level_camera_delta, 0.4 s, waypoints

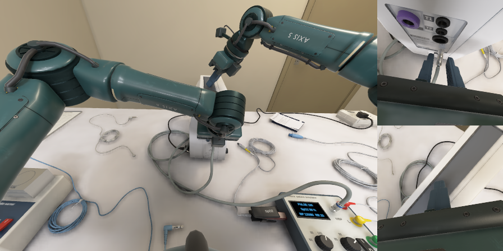R 81 145 492, -41 82 39, 68 0 73, 0. L 85 285 338, 6 81 58, 99 0 -10, 26. Base. Camera 422, 0 57 82, 100 0 0

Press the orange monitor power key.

R577474510509507509540 L439449487503497500505 B500500500
